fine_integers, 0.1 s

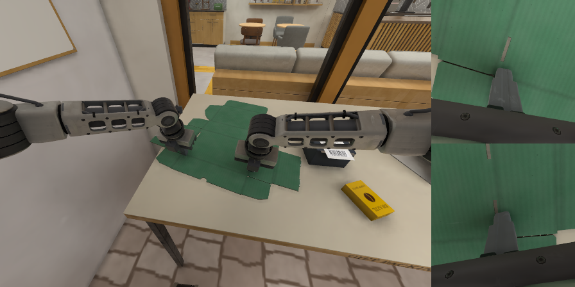R 472 -83 17, 27 -5 -96, -22 -98 -1, 0. L 526 158 17, 27 -6 -96, -22 -98 0, 0. Base. Head 5 43. Camera 122 7 444, 73 6 -68, 9 -100 0
47182,-8292,1733,30719,-3400,4391,0,52634,15761,1722,30611,-3407,4355,0,0,0,0,874,7488

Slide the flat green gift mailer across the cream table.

45213,-8091,1149,30982,-2466,3585,0,49227,16327,1138,30958,-2497,3540,0,-4,3,5,860,7479
